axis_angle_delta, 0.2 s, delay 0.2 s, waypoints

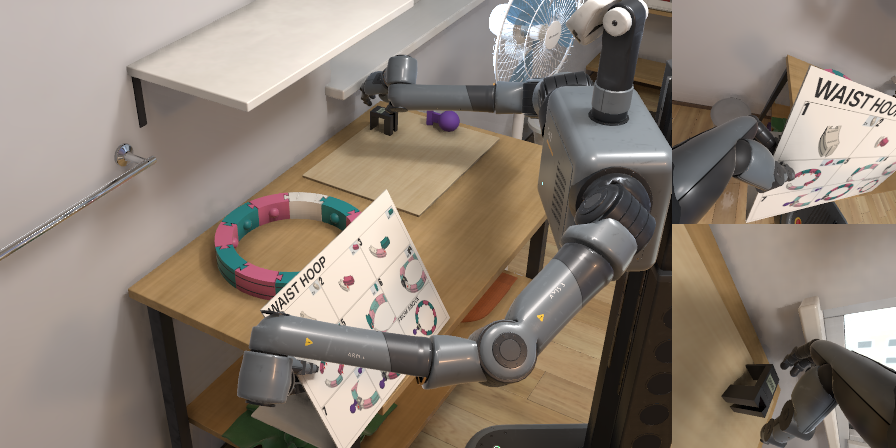R 399 -775 91, -32 -52 -79, 84 -55 2, 79, tips 16 -1 123, 28 94 125, 6 94 124, -17 94 121. L 579 302 149, -67 -55 -50, -74 44 51, 0, tips 17 -39 124, 24 -52 126, 6 -53 124, -13 -54 121. Camera 510 1410 1205, 1 -82 -57, -100 0 -2

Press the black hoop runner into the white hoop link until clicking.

right position: -0.2 0.0 -1.2; rotation: 0.45 0.83 -0.33 1.2; gripper: 8.2; thumb: 0.0 0.0 0.0; index: 0.0 0.0 0.0; middle: 0.0 0.7 -0.2; ring: 0.0 0.0 0.0
left position: 0.1 0.0 0.0; rotation: 0.66 0.75 0.02 0.2; thumb: 0.7 -3.2 -1.6; index: -0.2 2.0 -0.9; middle: 0.0 0.8 -0.4; ring: -0.1 0.3 -0.1
